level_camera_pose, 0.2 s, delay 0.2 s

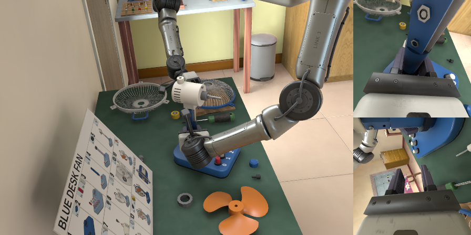R 20 674 1112, 42 42 -80, -35 89 28, 40. L -10 719 985, -7 26 96, 100 0 7, 34. Base. Camera 812, -5 55 83, 100 9 0
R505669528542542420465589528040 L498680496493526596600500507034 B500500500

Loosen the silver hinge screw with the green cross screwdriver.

R515663525529543415547572552040 L497680496493526596600500507000
